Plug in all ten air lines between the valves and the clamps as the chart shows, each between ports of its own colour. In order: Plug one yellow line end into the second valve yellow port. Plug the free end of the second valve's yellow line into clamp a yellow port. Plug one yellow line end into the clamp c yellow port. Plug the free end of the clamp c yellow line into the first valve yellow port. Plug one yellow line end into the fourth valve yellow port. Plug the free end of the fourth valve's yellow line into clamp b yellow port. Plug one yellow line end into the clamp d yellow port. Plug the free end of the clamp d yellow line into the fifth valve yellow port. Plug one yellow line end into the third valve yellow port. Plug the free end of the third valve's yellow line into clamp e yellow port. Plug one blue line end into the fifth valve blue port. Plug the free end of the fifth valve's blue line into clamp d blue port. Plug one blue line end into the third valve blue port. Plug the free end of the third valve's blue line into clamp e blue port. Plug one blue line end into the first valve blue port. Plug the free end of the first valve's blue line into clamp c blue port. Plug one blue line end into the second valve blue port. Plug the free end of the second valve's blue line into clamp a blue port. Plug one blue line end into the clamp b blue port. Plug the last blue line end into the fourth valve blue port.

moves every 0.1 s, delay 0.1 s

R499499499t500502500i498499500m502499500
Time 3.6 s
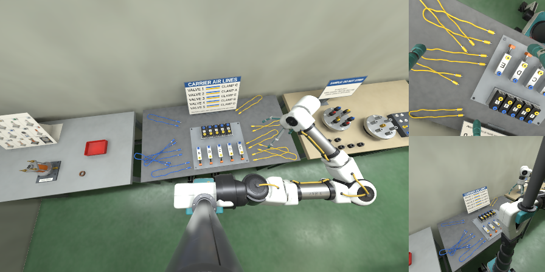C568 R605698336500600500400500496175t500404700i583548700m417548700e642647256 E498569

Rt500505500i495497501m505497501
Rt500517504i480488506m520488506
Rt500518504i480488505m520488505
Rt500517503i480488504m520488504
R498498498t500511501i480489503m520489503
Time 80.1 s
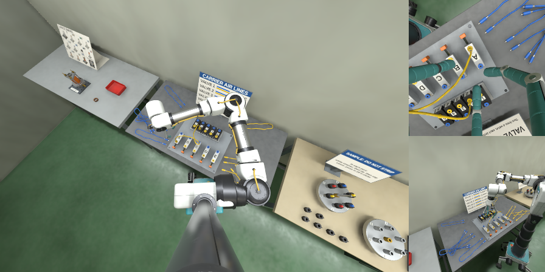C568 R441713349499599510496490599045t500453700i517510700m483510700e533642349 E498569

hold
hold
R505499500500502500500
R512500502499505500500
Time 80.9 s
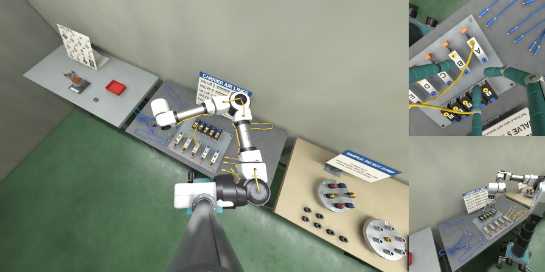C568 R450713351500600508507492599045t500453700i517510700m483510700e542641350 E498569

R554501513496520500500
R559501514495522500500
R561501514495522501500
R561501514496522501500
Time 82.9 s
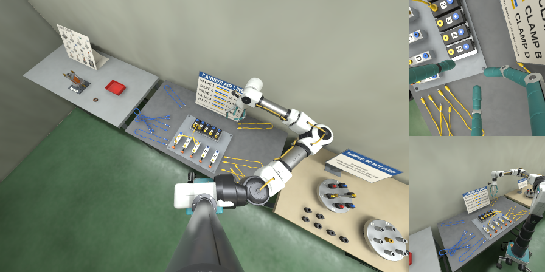C568 R554716377481598497597519515045t500453700i517510700m483510700e626649308 E498569

R561503512500522503500e521502465
R560506512500522503500e518503468
R553515510501519503500e514503473
R544526509501516503500
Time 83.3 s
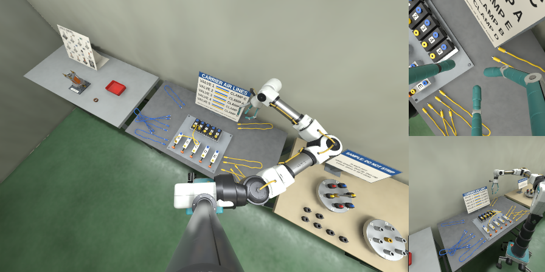C568 R574719382477597502597524490045t500453700i517510700m483510700e632651298 E498569

R530536505501511501500
R518541503501507500500
R507543501
R502543500
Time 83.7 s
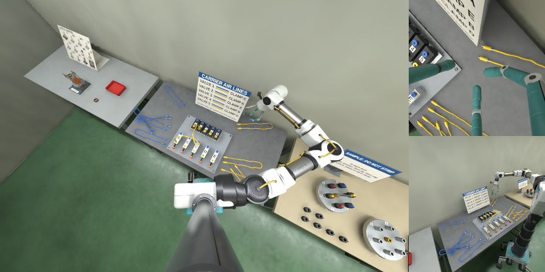C568 R582731384475597505595525480045t500453700i517510700m483510700e634654294 E498569

R499543498500501500500
R499543498
R499543499
R499543499
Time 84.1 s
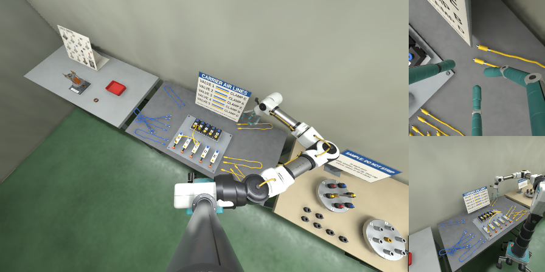C568 R583748384475597505594525479045t500453700i517510700m483510700e633659296 E498569

R499543499e496511506
R499543499e495510508
R498543499
R499542499
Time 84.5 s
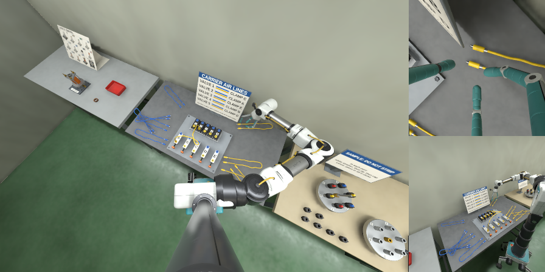C568 R583764384475597505594525479045t500453700i517510700m483510700e631663298 E498569

R499537498
R499529498
R499518498
hold
